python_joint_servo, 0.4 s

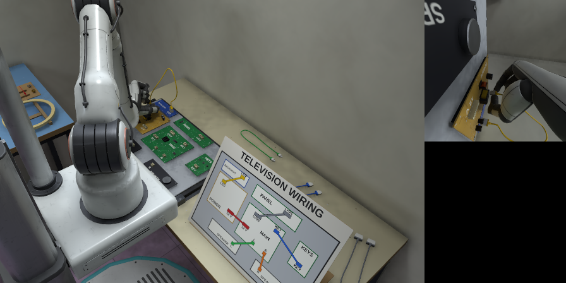R joints -58 48 127 35 -80 -42, 459 464 61, 86 10 -50, -3 99 14, 1, tips 25 50 154, 26 82 156, 9 64 89, -14 61 80, -31 59 72. Torso joints 585. Base. Camera -142 -636 967, 47 57 -67, 77 -64 0
arm.servo_j([-1.004, 0.843, 2.224, 0.617, -1.392, -0.741])
arm.gripper.move(0.001)
arm.move_thumb(0.025, 0.050, 0.154)
arm.move_index(0.026, 0.082, 0.156)
arm.move_middle(0.009, 0.064, 0.089)
arm.move_ring(-0.014, 0.061, 0.080)
arm.move_little(-0.031, 0.059, 0.072)
torso.move(0.585)
base.move(0.000, 0.000, 0.000)

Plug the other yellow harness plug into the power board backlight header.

arm.servo_j([-1.004, 0.849, 2.220, 0.617, -1.393, -0.741])
arm.gripper.move(0.000)
arm.move_thumb(0.026, 0.062, 0.149)
arm.move_index(0.028, 0.070, 0.151)
arm.move_middle(0.009, 0.064, 0.090)
arm.move_little(-0.031, 0.059, 0.073)
